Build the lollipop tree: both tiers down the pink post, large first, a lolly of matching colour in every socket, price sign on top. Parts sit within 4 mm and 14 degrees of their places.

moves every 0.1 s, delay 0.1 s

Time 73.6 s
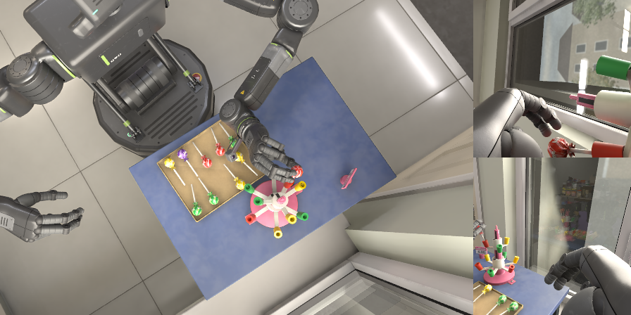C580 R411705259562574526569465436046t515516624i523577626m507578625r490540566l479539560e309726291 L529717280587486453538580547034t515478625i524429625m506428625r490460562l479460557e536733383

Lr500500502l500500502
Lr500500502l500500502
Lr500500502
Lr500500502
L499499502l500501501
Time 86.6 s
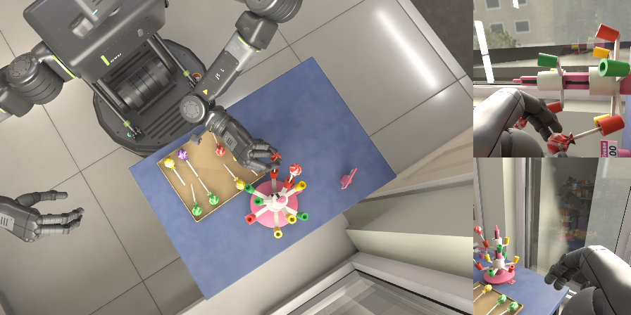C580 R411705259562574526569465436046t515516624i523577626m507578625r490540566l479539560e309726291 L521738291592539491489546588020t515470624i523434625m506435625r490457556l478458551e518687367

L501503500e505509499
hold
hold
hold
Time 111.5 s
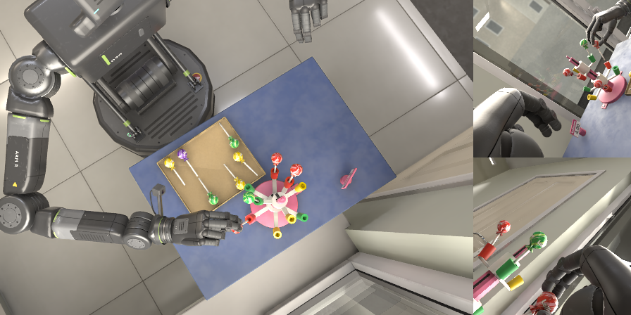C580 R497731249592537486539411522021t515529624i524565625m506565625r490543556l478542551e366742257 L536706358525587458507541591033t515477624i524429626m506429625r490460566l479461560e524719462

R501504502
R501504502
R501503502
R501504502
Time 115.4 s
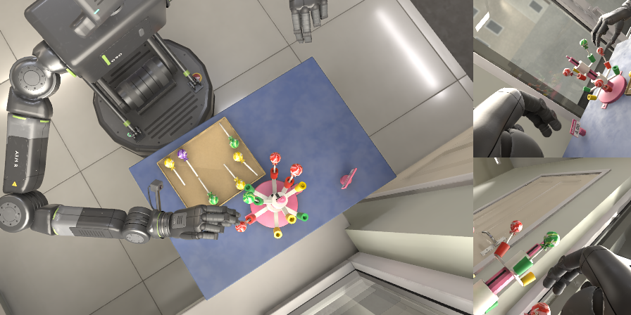C580 R492734254590541487543413524033t515523624i524571626m506571626r490541566l478539560e361741258 L536706358525587458507541591033t515477624i524429626m506429625r490460566l479461560e524719462

R487483518496496512500
R493487519496496513500
R496491522495497515500
R498494525495498517500
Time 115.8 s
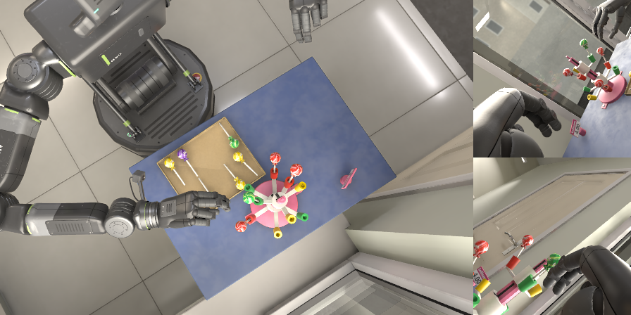C580 R488730262582556489557424532033t515523624i524571626m506571626r490541566l478539560e357719257 L536706358525587459507541591033t515477624i524429626m506429625r490460566l479461560e524719462

R501500527495500518500
R503506528495501519500
R506512529494501519500
R507514529493500519500
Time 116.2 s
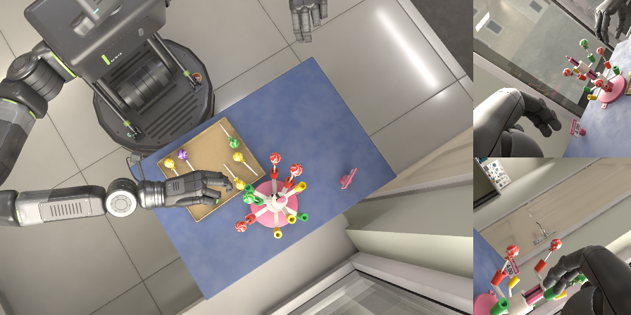C580 R489733273565574484574443536033t515523624i524571626m506571626r490541566l478539560e364695261 L536706358525587459507541591033t515477624i524429626m506429625r490460566l479461560e524719462

R508519530492499518500
R509523530491497518500
R509528529490496517500
R509530527490495515500
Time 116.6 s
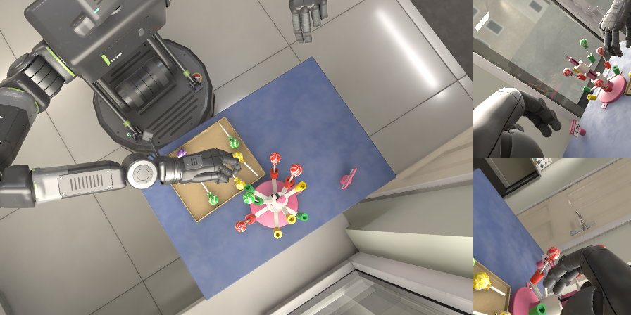C580 R492743284545586475584469544033t515523624i524571626m506571626r490541566l478539560e381676270 L536706358525587459507541591033t515477624i524429626m506429625r490460566l479461560e524719462

R509531527490495514500
R508528524491495512500e547479530
R506521519493495509500e537484527
R503514512495497506500e525491519
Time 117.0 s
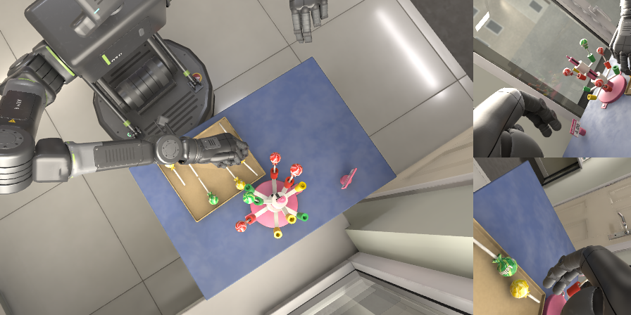C580 R495755294531589467584490553033t515523624i524571626m506571626r490541566l478539560e399668281 L536706358525587458507541591033t515477624i524429626m506429625r490460566l479461560e524719462

R501506506497499503500e513496510
Re505498504
hold
hold
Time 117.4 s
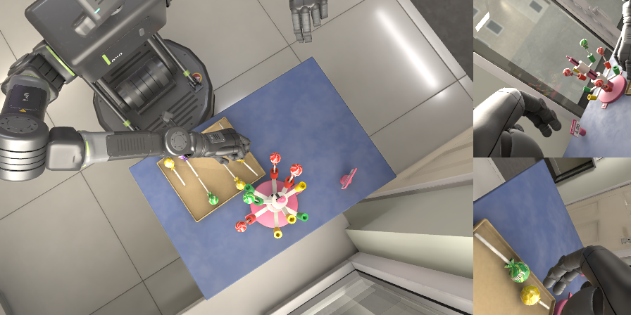C580 R496757295529589465584494554033t515523624i524571626m506571626r490541566l478539560e402667283 L536706358525587458507541591033t515477624i524429626m506429625r490460566l479461560e524719462

hold
R501503502502500499500
R503506503503500497500
R504511502504501496500
R503514502504501496500
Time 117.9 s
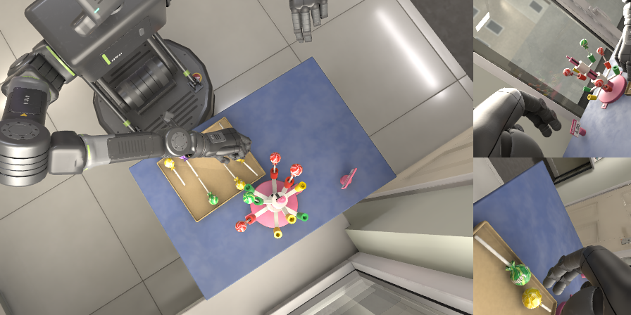C580 R497758296531589467584491554033t515523624i524571626m506571626r490541566l478539560e402670280 L536706358525587458507541591033t515477624i524429626m506429625r490460566l479461560e524719462

R501514502
R500511501
R499505500
R499501500
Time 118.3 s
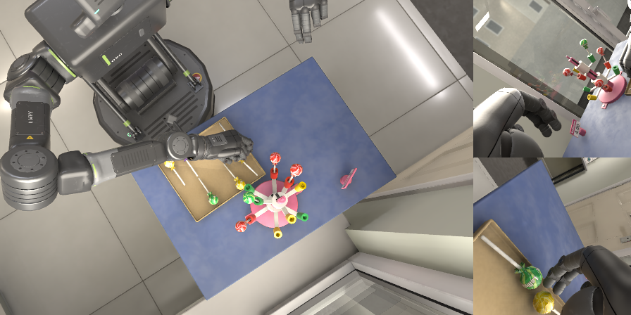C580 R498764296533589469584487552033t515523624i524571626m506571626r490541566l478539560e402682271 L536706358525587458507541591033t515477624i524429626m506429625r490460566l479461560e524719462

hold
Rt500502500i500496500m500497500
Rt500505500i500494500m500495500
Ri500494500m500495500
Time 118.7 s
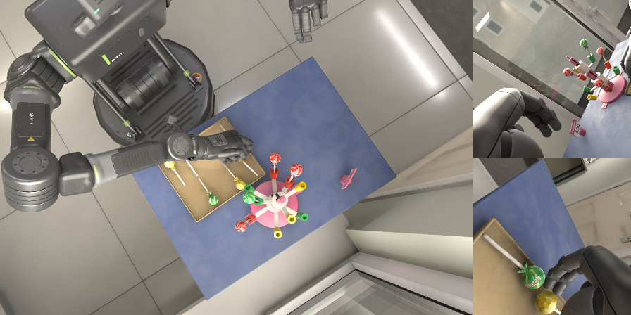C580 R498765296533589469584487553030t515524624i524569626m506569626r490541566l478539560e402682271 L536706358525587458507541591033t515477624i524429626m506429625r490460566l479461560e524719462

Rt500504500i500493500m500494500
Rt500504500i500493500m500494500
Rt500499500i500499499m500494500
Rt501505499i499496499m500498499
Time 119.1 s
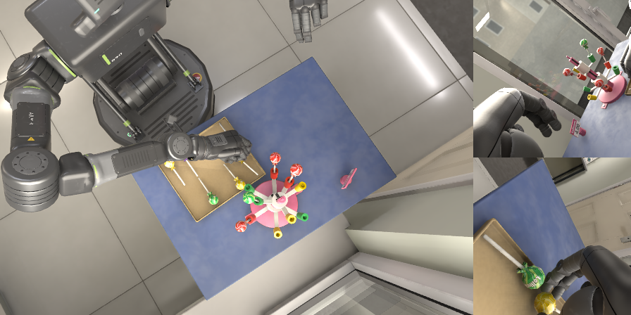C580 R498764296533589470584486553022t515526625i524563626m506563626r490541566l478539560e402682271 L536706358525587458507541591033t515477624i524429626m506429625r490460566l479461560e524719462

Rt501512497i499494498m500497498r500500498l501500498
Rt501515496i499493498m500496497r500500497
Ri499493498l501500497
Ri499492498m500495498r500500497
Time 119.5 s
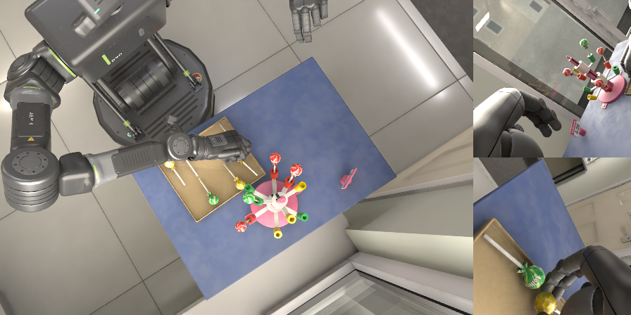C580 R498765296533589469584487552020t515528624i524563626m506563625r490541564l479539557e402682271 L536706358525587458507541591033t515477624i524429626m506429625r490460566l479461560e524719462

Rr500500497l501500497
Ri499491497
Rr500500497l500500498
R499495500l500500498
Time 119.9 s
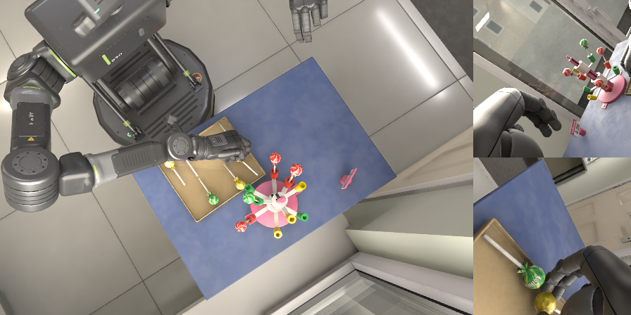C580 R498765296533589469584487552020t515528624i525562626m506563625r491540560l479539555e402682271 L536706358525587458507541591033t515477624i524429626m506429625r490460566l479461560e524719462

R499487500t502513497i498492498r499500497l500500498
R500475499501502499500
R501464498504505499500r500501498l500501499
R502460495507509498500e490471521
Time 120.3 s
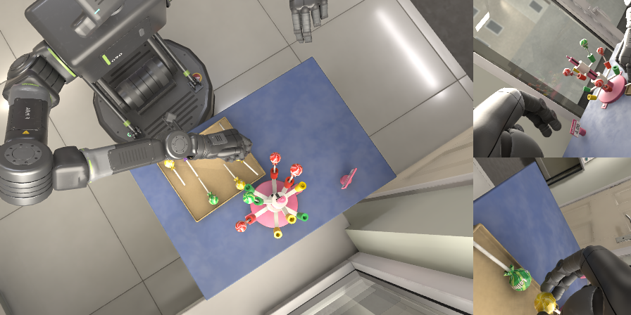C580 R498756296533590471585485550020t515528624i524563626m506563625r490540558l479540552e400673276 L536706358525587458507541591033t515477624i524429626m506429625r490460566l479461560e524719462

R504462493509512497500e488484510
R505468491511515496500r499501499l500501499e487498497
R505468489512516496500e487506490
R505468490512516496500e488512486
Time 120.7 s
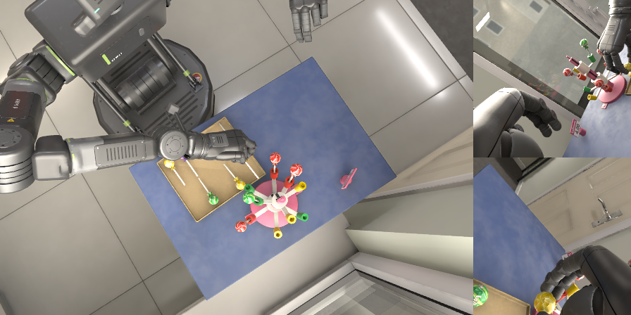C580 R501742293532592478592474529020t515528624i524563626m506563625r490542556l478541551e394670277 L536706358525587458507541591033t515477624i524429626m506429625r490460566l479461560e524719462

R505468491511515496500r500502499l500501499e490512487
R505468491511515496500e494506494
R505468490512515496500e495500499
R505469490512516496500e497504496
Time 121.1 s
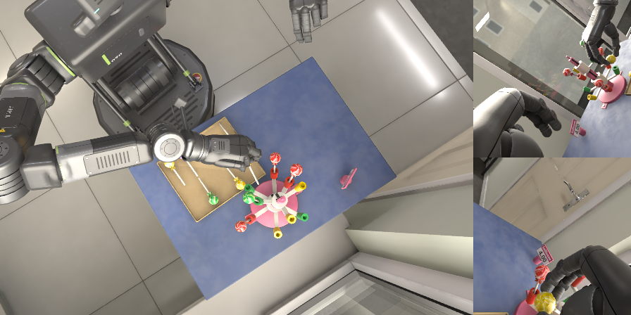C580 R503729289533593486594467504020t515528624i524563626m506563625r490543556l478542550e391673274 L536706358525587458507541591033t515477624i524429626m506429625r490460566l479461560e524719462

R505471490511516496500e499504496
R505473489511516496500
R506474488512515495500
R506477489512515495500
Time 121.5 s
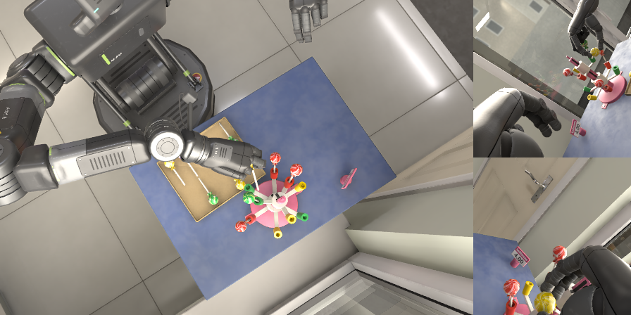C580 R506718285536593494590463477020t515528624i524563626m506563625r490543556l478542550e390673273 L536706358525587458507541591033t515477624i524429626m506429625r490460566l479461560e524718462

R506480488511515495500
R506482487511515496500
R506484486511516495500
R506486485511516495500e506495506
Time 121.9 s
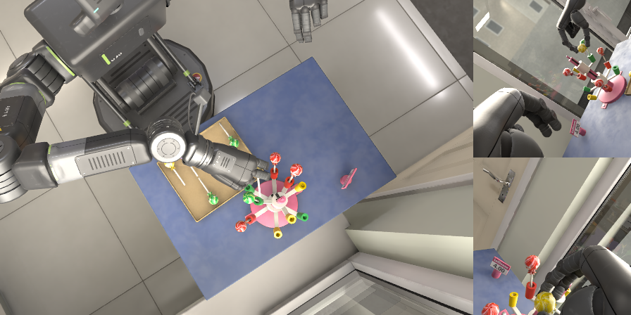C580 R509711280542591500580464452020t515528624i524563626m506563625r490543556l478542550e392672274 L536706358525587458507541591033t515477624i524429626m506429625r490460566l479461560e524719462

R506489485511515495500e507496506
R507491484511515495500
R507494484512516495500
R507496484511516495500
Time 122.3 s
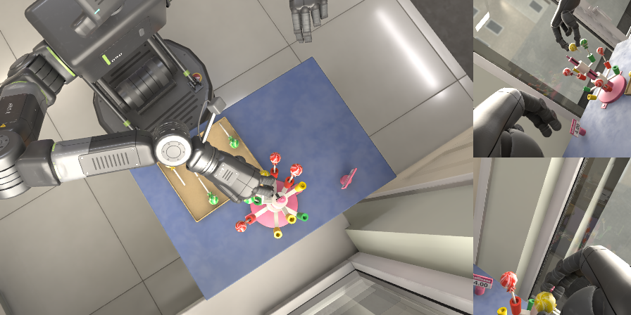C580 R513708274548587505564468430020t515528624i524563626m506563625r490543556l478542550e395671276 L536706358525587458507541591033t515477624i524429626m507429625r490460566l479461560e524719462

R507496483511515495500
R507496484511515495500
R507497484511515495500
R508497485511516495500
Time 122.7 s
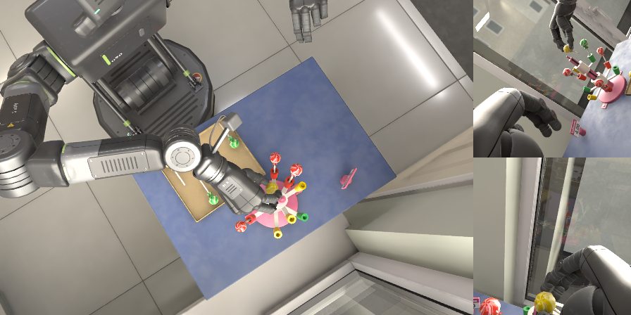C580 R517706267556583507545477414020t515528624i524563626m506563625r490543556l478542550e399672277 L536706358525587458507541591033t515477624i524429626m506429625r490460566l479461560e524719462

R508497485512516495500
R508496486512515496500
R508496486512515496500
R508497487512516496500
